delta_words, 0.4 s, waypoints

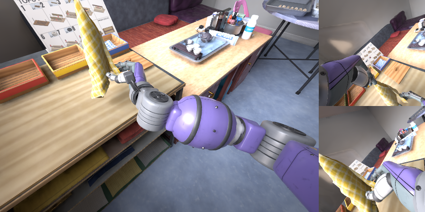R -141 262 362, -89 21 41, 42 0 91, 25, tips 15 27 124, 21 66 125, 4 67 126, -12 67 121. L -171 58 365, -5 99 13, 37 14 -92, 0, tips 12 -57 118, 20 -39 121, 3 -47 126, -12 -47 122. Base. Head 0 50. Camera 435, 0 77 64, 100 0 0

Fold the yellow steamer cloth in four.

R down 1 open 1t500499500i500500500 L right 0t509475483i498515491m503513492r500500500 B500500500 E500500
